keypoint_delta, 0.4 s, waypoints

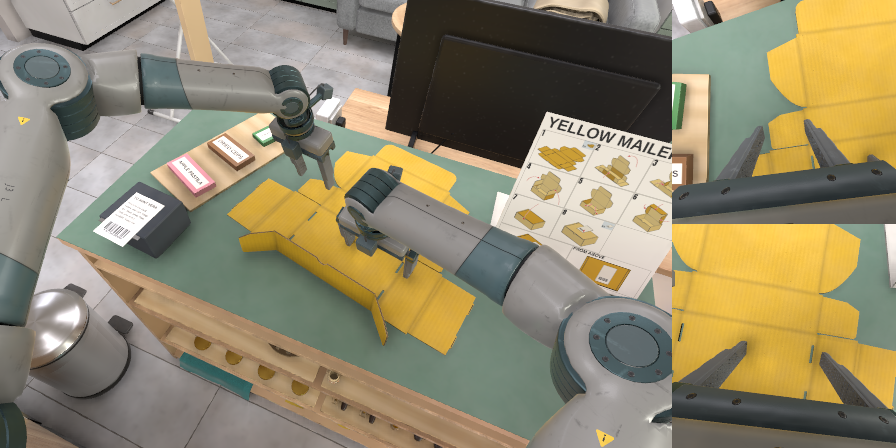R 114 672 436, 16 96 24, 83 0 -55, 127. L -23 648 636, 19 97 17, 82 -6 -57, 70. Base. Camera 1490, 3 79 61, 100 -4 0

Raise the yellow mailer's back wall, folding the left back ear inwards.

R496521499496507490509495493 L502529499500500500500500500 B500500500
